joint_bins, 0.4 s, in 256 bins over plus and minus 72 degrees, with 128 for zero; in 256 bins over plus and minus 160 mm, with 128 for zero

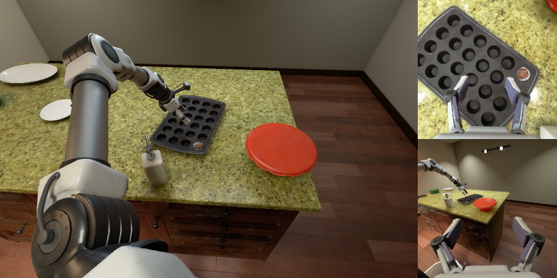R joints 144 65 100 38 -62 47, 518 -365 335, 37 93 -7, 93 -38 -2, 96. L joints 120 59 68 7 -33 91, 561 651 114, 45 -19 -87, -45 -89 -3, 73. Torso joints 839. Camera 112 57 738, 49 48 -73, 70 -71 0

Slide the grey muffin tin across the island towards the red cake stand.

128 128 128 128 128 128 255 111 123 121 158 130 118 186 128
